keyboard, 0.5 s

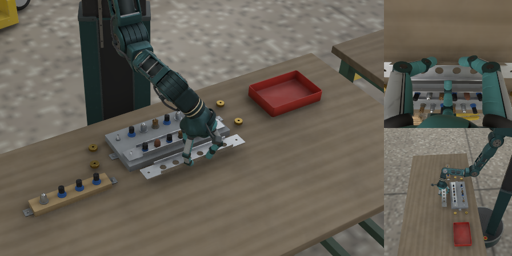R 57 1177 1348, 0 100 1, -100 0 -3, 54, tips 0 -34 151, 29 17 151, -34 20 152. Base. Camera 1229, 2 63 78, 100 -4 0

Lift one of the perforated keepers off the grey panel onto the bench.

> d2 f31 s3 x15 thumb 0 -5 0 index 6 3 2 middle -5 3 1
